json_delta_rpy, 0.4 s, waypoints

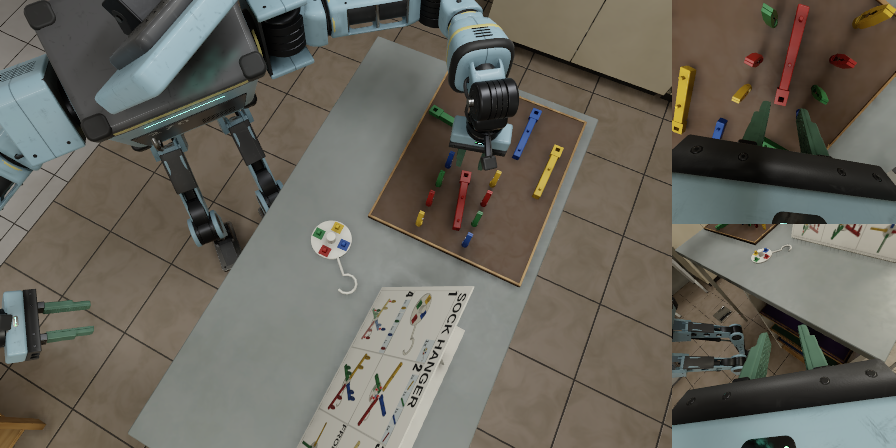R 458 -315 171, 11 81 -58, 99 -13 0, 37. L 466 503 101, 3 0 -100, -64 -77 -2, 35. Base. Camera 846 37 1058, -36 14 -92, 43 90 -4

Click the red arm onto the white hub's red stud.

{"right": {"position": {"x": -0.1, "y": 0.5, "z": 0.1}, "rotation": {"roll": -0.2, "pitch": 0.0, "yaw": 0.0}}, "left": {"position": {"x": -5.1, "y": 7.7, "z": -72.4}, "rotation": {"roll": 0.0, "pitch": 0.0, "yaw": -0.6}}, "base": {"forward": -0.1, "left": 0.1, "turn_left": 0.0}}
